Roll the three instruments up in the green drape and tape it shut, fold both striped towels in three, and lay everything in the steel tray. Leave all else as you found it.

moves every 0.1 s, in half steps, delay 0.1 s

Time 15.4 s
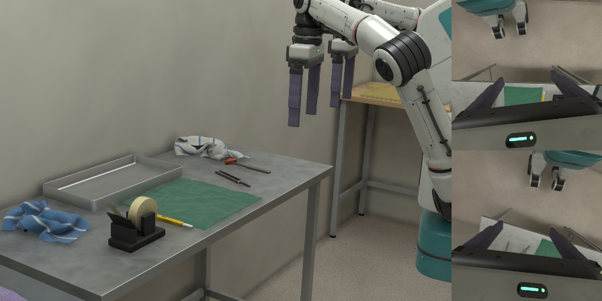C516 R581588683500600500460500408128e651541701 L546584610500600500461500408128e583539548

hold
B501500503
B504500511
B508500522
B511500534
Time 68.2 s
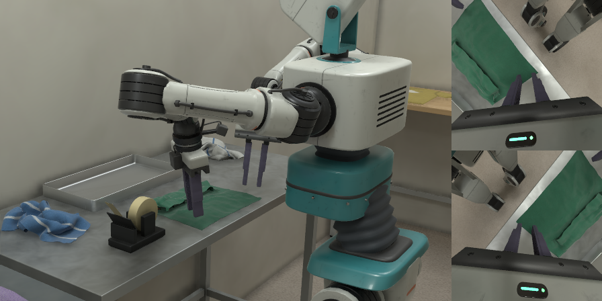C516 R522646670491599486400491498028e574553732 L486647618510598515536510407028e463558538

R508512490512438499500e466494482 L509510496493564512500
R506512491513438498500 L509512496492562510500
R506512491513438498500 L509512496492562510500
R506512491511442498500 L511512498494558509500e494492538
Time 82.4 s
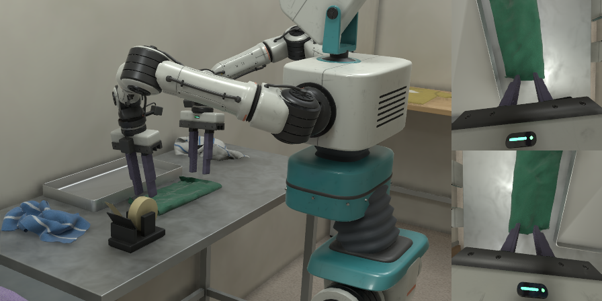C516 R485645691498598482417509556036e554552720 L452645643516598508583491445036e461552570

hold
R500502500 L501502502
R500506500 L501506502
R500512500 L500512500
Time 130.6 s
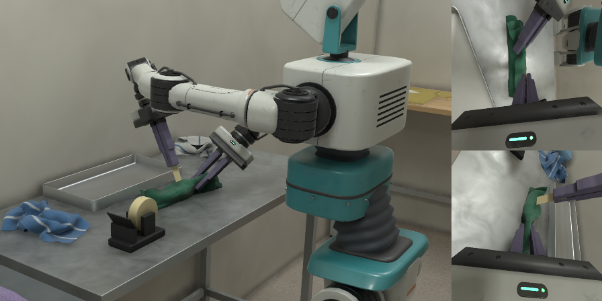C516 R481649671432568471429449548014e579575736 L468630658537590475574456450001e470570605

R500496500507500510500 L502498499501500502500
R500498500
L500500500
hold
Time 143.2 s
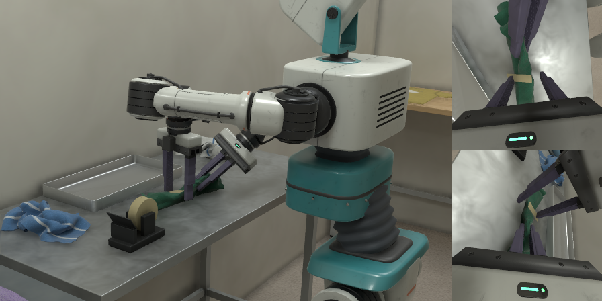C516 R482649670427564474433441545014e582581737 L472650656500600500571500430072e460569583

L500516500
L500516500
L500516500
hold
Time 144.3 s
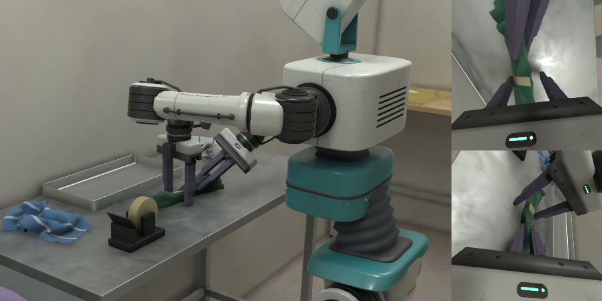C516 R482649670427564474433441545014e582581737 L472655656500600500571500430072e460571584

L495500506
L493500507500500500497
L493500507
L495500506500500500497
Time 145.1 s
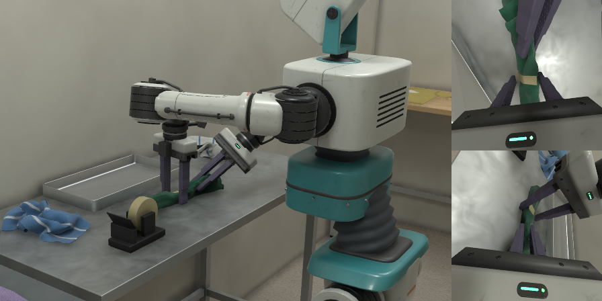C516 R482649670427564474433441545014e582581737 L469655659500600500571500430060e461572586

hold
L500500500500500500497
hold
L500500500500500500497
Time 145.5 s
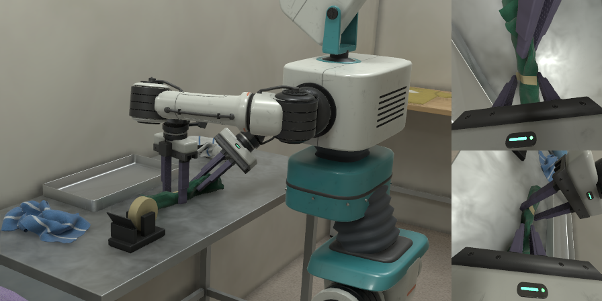C516 R482649670427564474433441545014e582581737 L469655659500600500571500430054e461572586

hold
L500500500500500500496
hold
L500500500500500500496
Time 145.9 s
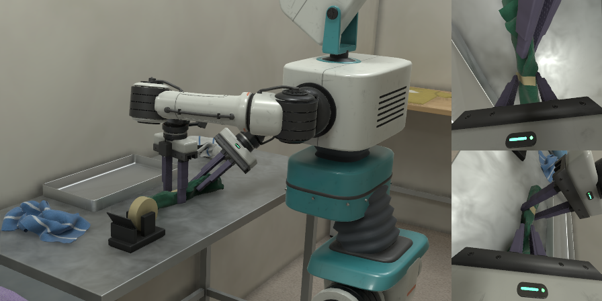C516 R482649670427564475433441545014e582581737 L469655659500600500571500430047e461572586

hold
L500500500500500500496
hold
L500500500500500500496
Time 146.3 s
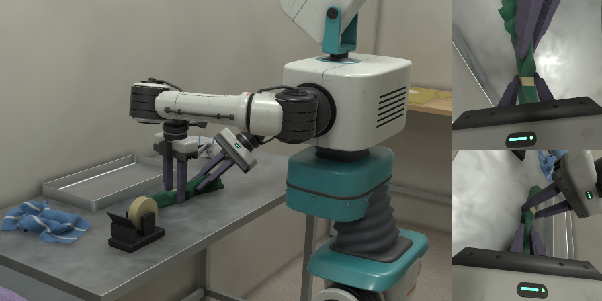C516 R482648670427564475433441545014e582581737 L469655659500600500571500430040e461572586

R502502499500498500520
R504500499 L500500500500500500496
R507498500
R506498498 L499500498500500500496
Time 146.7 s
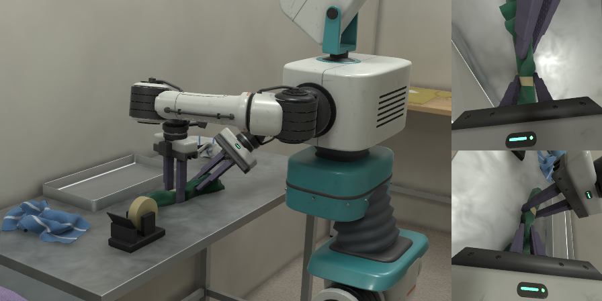C516 R482648670427563475433441546014e582581737 L469655659500600500571500430035e461572586

L502500499500500500496
L502500499499500498496
hold
L502500496498500501496
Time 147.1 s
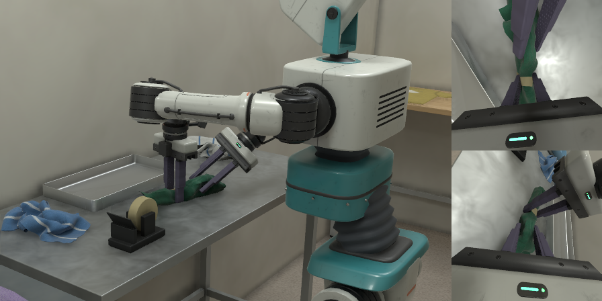C516 R483648670427564474433441545034e583581737 L469654659500600501571500430030e461572586

hold
L502502499499500498496
hold
hold
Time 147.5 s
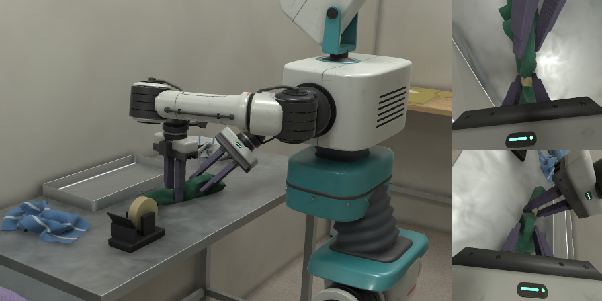C516 R483648670427564474433441545034e583580737 L469654659500600500571501430029e461572586

hold
R508492502e504486502 L503502498500500500506
R518482502
R525470505
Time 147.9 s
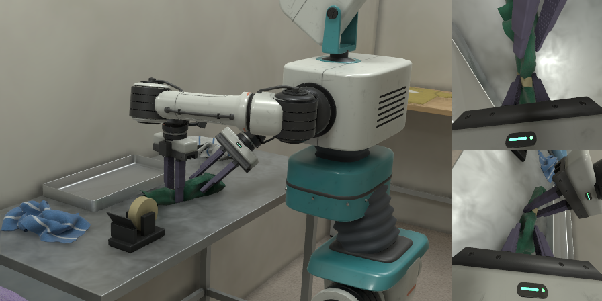C516 R484647670427564474433441545034e583579737 L469655659500600500571501430029e461572586

R530464511501500497500 L502500499
R528462520500502490500 L501500497499502498506
R525464526503506483500 L500498500
R525464534503508476500 L500494500
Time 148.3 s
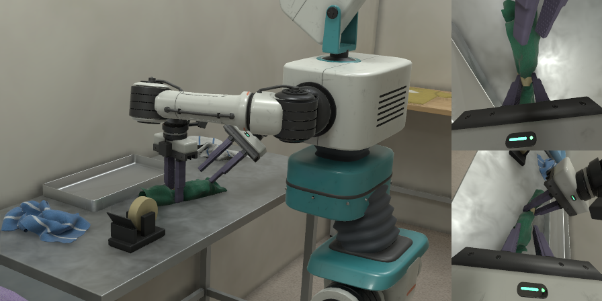C516 R490640673429566475431443545034e589571739 L469655659500600501571501430027e461572586

R529464538501508470500 L500490500500500500506
R532462543502510467500 L498484501
R533462545503510469500e511430485 L498480504500500500506
R532464546504508471500e514450488 L496480505
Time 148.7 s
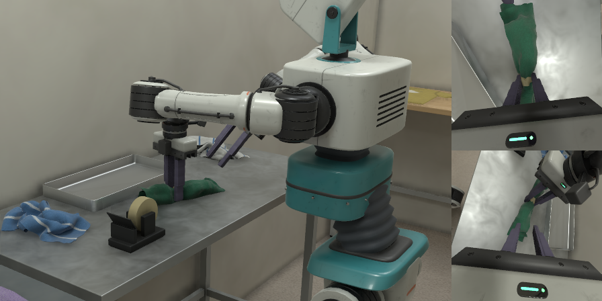C516 R495633680440578480425455549034e592555738 L469654659500600500571500429026e461571586

R528468544502506474500e510470490 L496480505
R521476531501506480500 L497484502
R516484523500504486500 L497490502
R508492512 L498494501
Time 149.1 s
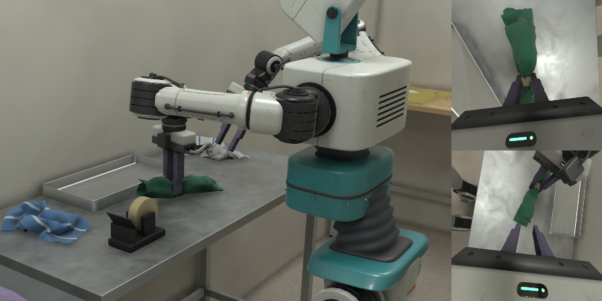C516 R502625690458589485420471553034e595546736 L468649660500600500571500429025e461569586

R501498504501500497500
hold
hold
R500500500
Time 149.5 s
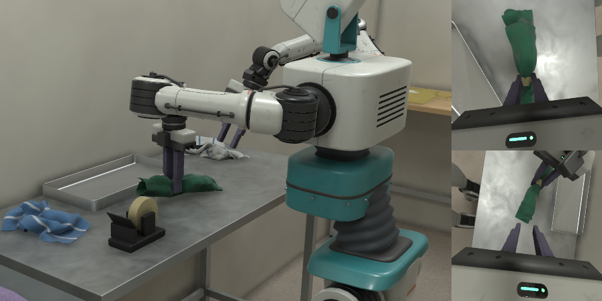C516 R503624692461591485419474553034e595546736 L468648660500600500571500429025e461569586

L500500500
L500500500500498500500
L498500501500496500500
L496500501500494500500
L492500503500490500500
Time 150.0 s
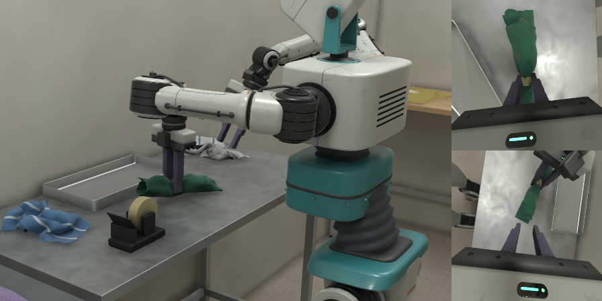C516 R503624692461591485419474553034e595546736 L468648660500600500572500430025e461569586

L489500505500486500500
L490500507500484500500
L488502508500484500500
L486504507500484500500
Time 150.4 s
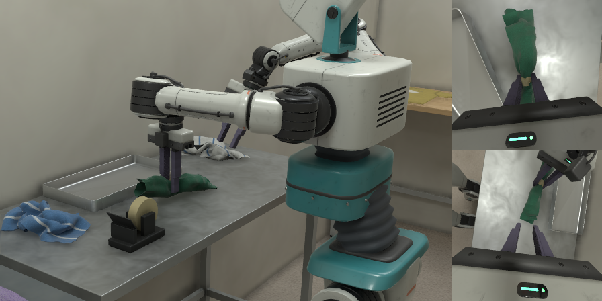C516 R503624692461591485419474553034e595546736 L465649661500600500578500438025e462569587

L484506509500484500500
L484508509500486500500
L484510509501488502500
L485512510503490501500
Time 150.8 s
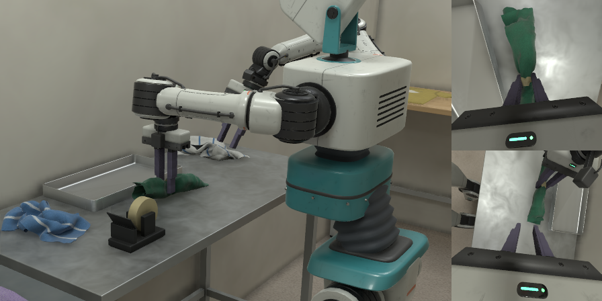C516 R503624692461591485419474553034e595546736 L462650663500600500585500448025e462570589

L485514510502492499500
L485512510500494500500
L487512509498496501500
L490510507501496502500
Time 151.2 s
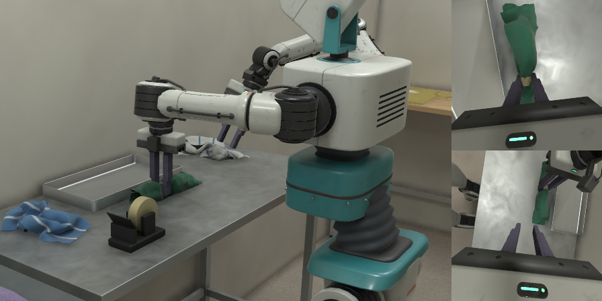C516 R503624692461591485419474553034e595546736 L459653665500600500588500453026e463572591

L493508505
hold
L498504501
hold
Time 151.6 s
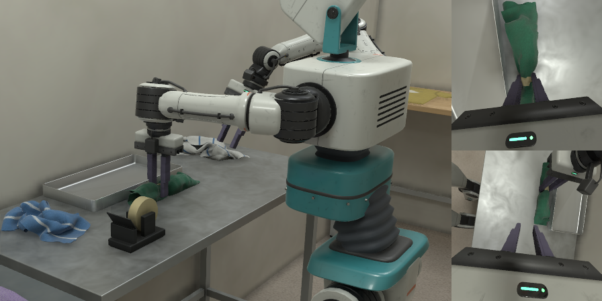C516 R503624692461591485419474553034e595546736 L457654666500600501589501455026e463573592

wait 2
L500502500498500501531
L500502500497502499500
L499500498499504498500
L499498498500504500500
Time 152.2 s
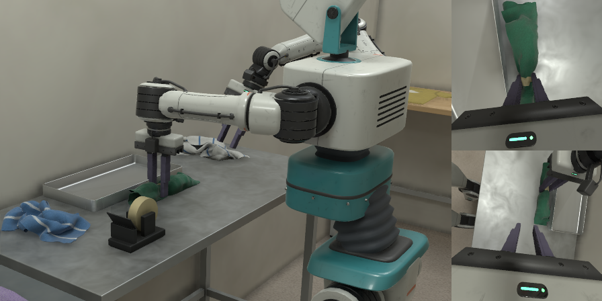C516 R503624692461591485419474553034e595546736 L457654666500600500589500454025e464573593

L500498500500504500500
L500498500
hold
hold
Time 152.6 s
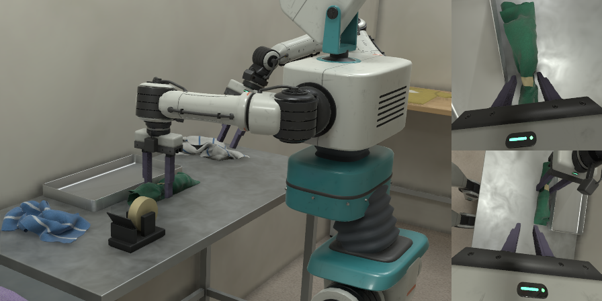C516 R503624692461591485419474553034e595546736 L457654666500600500588500452057e464573593

hold
hold
L500486500500502500500
L500470500
L500452500500504500500
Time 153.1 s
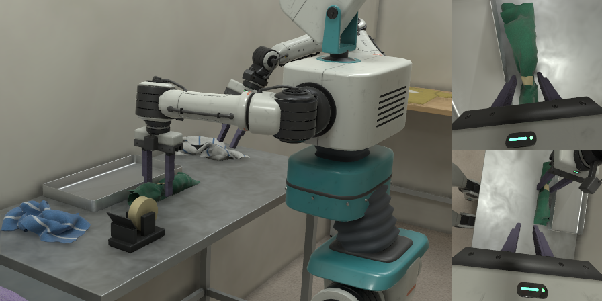C516 R503624692461591485419474553034e595546736 L457652666500600500587500451057e463572593

L499442498500506500500
L493440490500506500500
L490446478500506500500
L484456470500506500500
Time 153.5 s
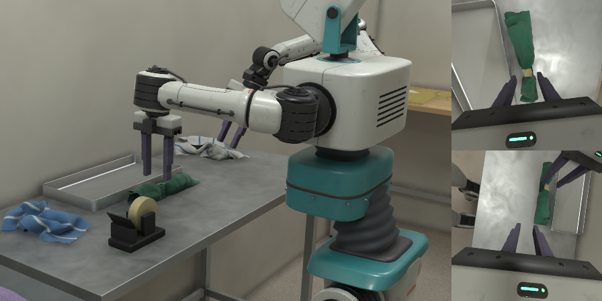C516 R503624692461591485419474553034e595546736 L456639665500600500585500448057e463567591

L482468466500506500500
L484480470
L487486477
L495492489
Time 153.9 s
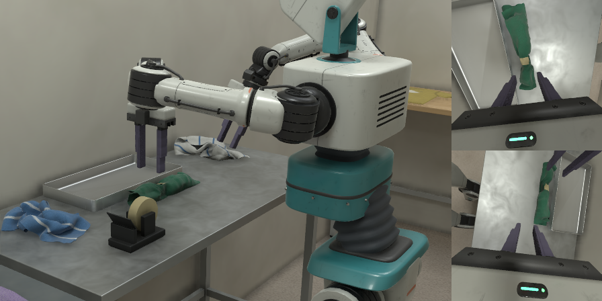C516 R503624692461591485419474553034e595546736 L453633658500600501583501445057e461563583

hold
L500502500
hold
hold
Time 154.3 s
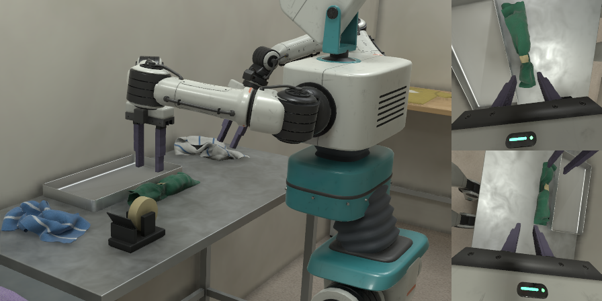C516 R503624692461591485419474553034e595546736 L452632657500600500584500445057e461562582

L500500500500502500500
hold
hold
R497500507498512494494 L495496496500486500471
R494502516495526489500 L490492492500472500500
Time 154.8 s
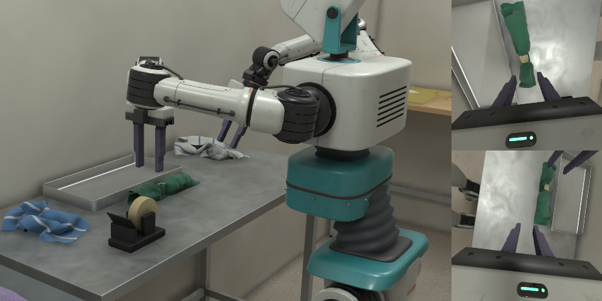C516 R503624692461591485419474553034e595546736 L452632657500600500583500444057e461563582

R490502524491540484500 L483488490500456500500e500486493
R490502528490552478500 L480484489500444500500
R489500530490556478500 L480484489500440500500
R486502529490554478500 L482486491500440500500
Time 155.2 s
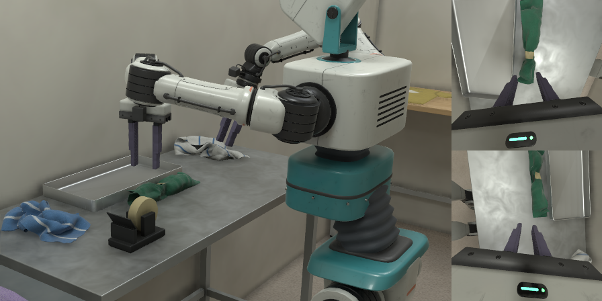C516 R501624697469594489436488576028e589543734 L449630655500600500596500473040e460560581

R486502526489554476500 L483486492500440500500
R484502523489556476500e455486480 L485488496500440500500
R482502520490556478500 L487490499500440500500
R481500518491554480500 L489492502500440500500
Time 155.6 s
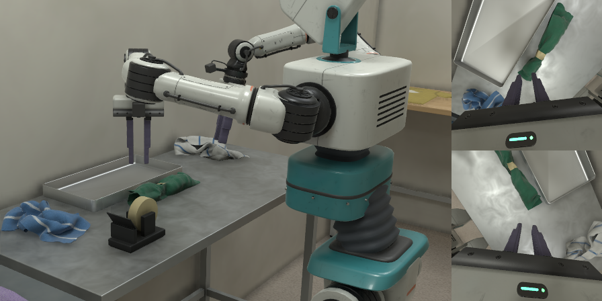C516 R498624702483598491473504596028e580541730 L445627653500600500598500520028e460559579

R478500517493554483500 L492496506500440500500
R475502517498556489500 L494498509500440500500
R474500515498556494500 L495496511500440500500
R472500516499554496500 L496496512500438500500
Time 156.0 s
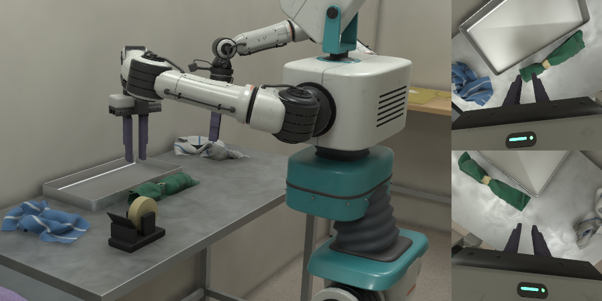C516 R493624706492599491517510598028e571541726 L443625655500600500579500562028e461558581

R471500515501554494500 L497498514500438500500
R473500514500556493500e469492475 L496498515500440500500
R472500512498556494500e467494474 L497498517500440500500e506490520
R472500512499556496500e468500478 L501498519500438500500
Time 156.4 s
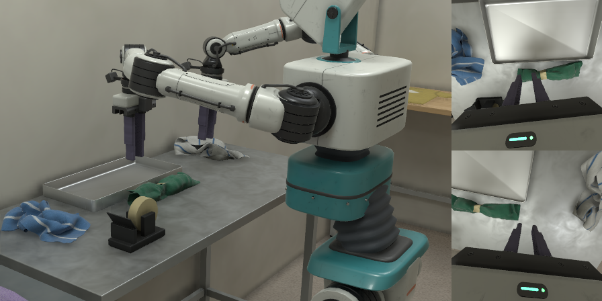C516 R487624709494600494557509582028e564540722 L442625657500600500542500591028e462557585

R474500511499556496500e469514487 L501498519500438500500
R474500508498558494500e472518488 L504500519501440497500
R473500506498558494500 L507500524501440497500
R471500503499558496500 L508500529501438497500
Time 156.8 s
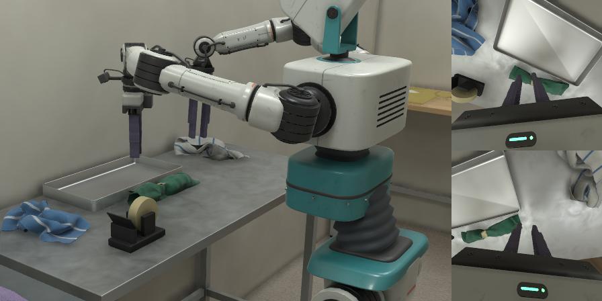C516 R481624712496600495587506550028e558542718 L443624662501600501496499600028e464556589

R471500500499560496500e469514480 L511500534501438497500
R471500500499560496500e470520482 L515500536501440497500
R474500498499554496500e471518479 L515500536503446498500
R476500497499548496500 L513500533503452498500
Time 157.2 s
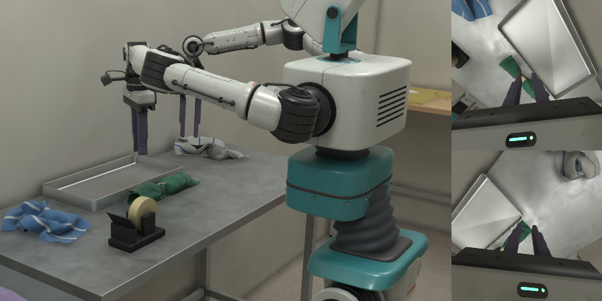C516 R475624712497600495600503506028e551545713 L445624669503600502450500587028e467556596

R482500498498538497500 L511498526501462497500
R487500499499526498500 L509500520499472498500
R493500500500514500500 L505500511500486500500
hold
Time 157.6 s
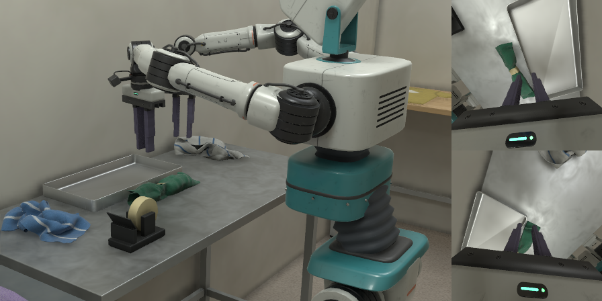C516 R471624712499600495597500476028e546548709 L448624675504600503427501568028e469557602

hold
hold
B500500501
B500500507
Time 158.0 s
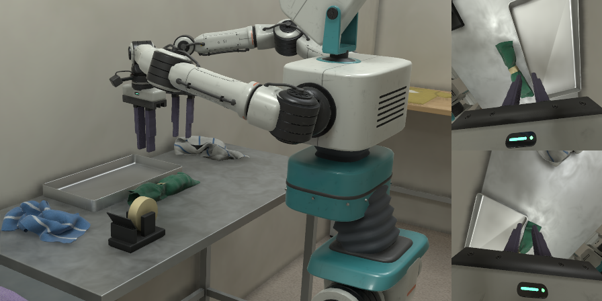C516 R470624712499600495597500474028e545548709 L448624675503600504426500567028e470557602

B500500518
B500500532
R498500497 L498500497500498500500 B500500544
B500500554
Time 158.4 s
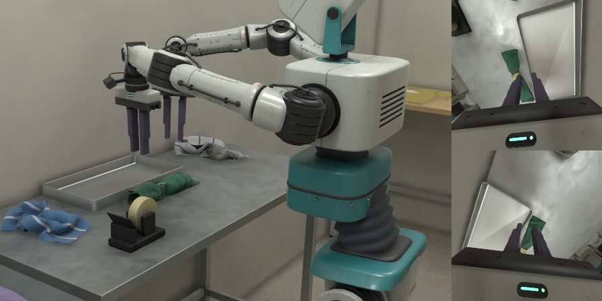C516 R463624704499600495598500481028e540548707 L443624666503600504421500561028e470557596

B500500562
R499500498 L499500498 B500500568
B500500572
B500500574
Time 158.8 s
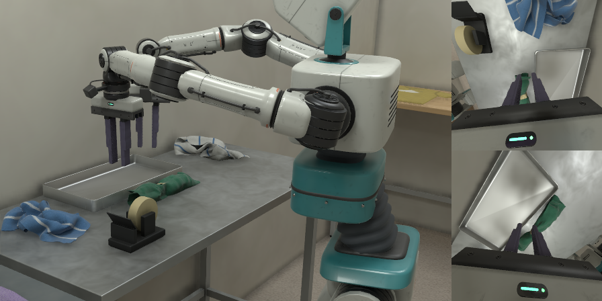C516 R446624678500600495600500501028e522548697 L434624637502600504410500544028e474556575

R500500500 B500500573
B500500569
B500500563
L500500502500500500500 B500500554
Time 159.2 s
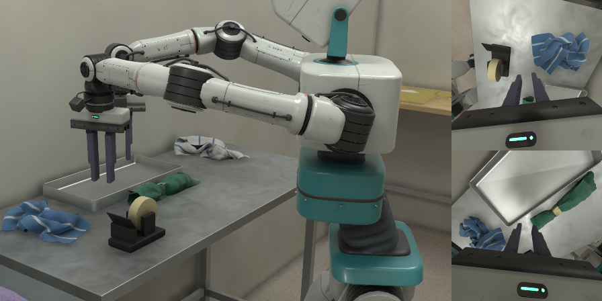C516 R433624647501600495597500523028e503548682 L431624604501600505403500523028e483556552

R500500502 B500500544
B500500533
B500500521
R500500502 L500500502 B501500509
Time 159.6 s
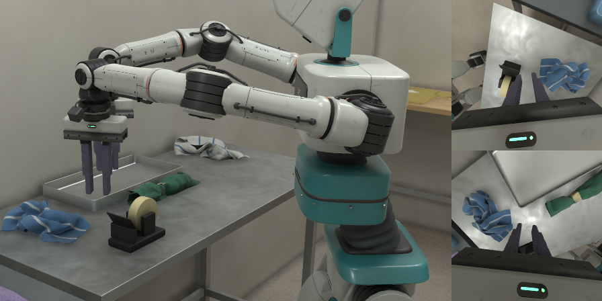C516 R429624628502600495594500535028e493548670 L432624585501600505401500511028e492557539

R500500504 L500500504 B510500501
B524500499
B537500500
B541500500
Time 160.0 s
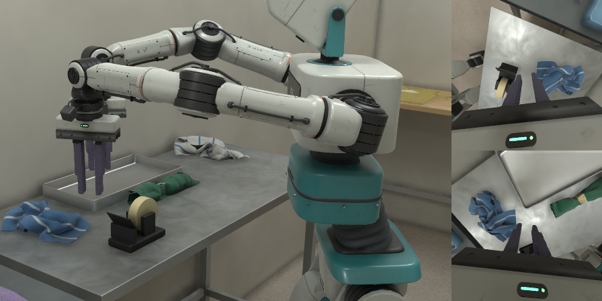C516 R422624627501600495593501536028e487548669 L426624585500600505400500510028e488557538

B535500500
B519500500
hold
hold
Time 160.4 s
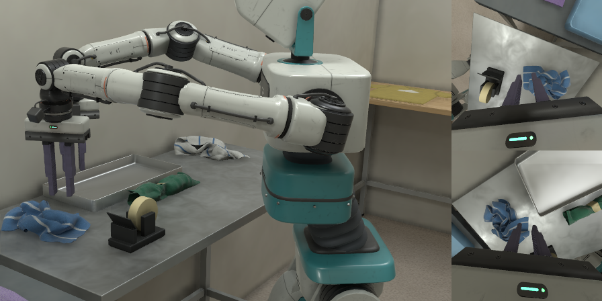C516 R409625627502600495593500536028e472548669 L412625584501600505400501510028e473557537

hold
hold
hold
hold
